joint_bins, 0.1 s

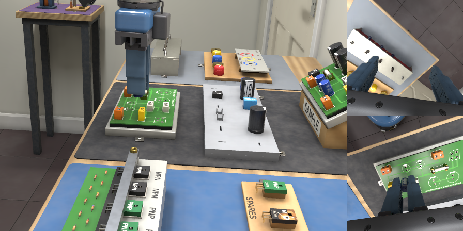R joints 5 -6 110 0 -104 32, 394 -242 66, 0 0 -100, 60 80 0, 14. L joints -11 23 84 0 -107 11, 561 119 130, 0 0 -100, 0 100 0, 94. Torso joints 802. Base. Camera 120 -878 298, 44 82 -38, 89 -46 4

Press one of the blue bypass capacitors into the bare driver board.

127 126 127 129 131 124 0 128 128 128 128 128 128 255 128 128 128 128
